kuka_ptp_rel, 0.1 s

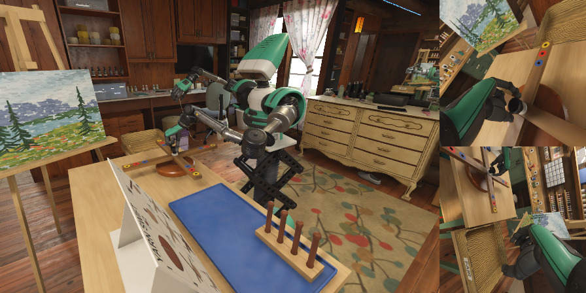R joints 87 103 -55 124 97 -63 -31, 439 -391 279, 37 -34 -87, 69 72 1, 53, tips 15 13 124, 21 80 126, 4 81 125, -12 81 122, -27 83 109. L joints 75 31 -64 101 51 -76 35, 559 25 115, 1 1 -100, -90 44 0, 12, tips -6 -28 124, 34 -66 126, 7 -45 69, -10 -41 62, -22 -41 56. Torso joints 232. Base. Camera 707 1015 536, -34 -86 -39, -93 37 1

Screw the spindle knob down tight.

R: GRIP(52.9)
L: GRIP(24.7)
L: SET_thumb({thumb_x 6.6, thumb_y 1.1, thumb_z 0.3})
L: SET_index({index_x -7.6, index_y -1.3, index_z 0.7})
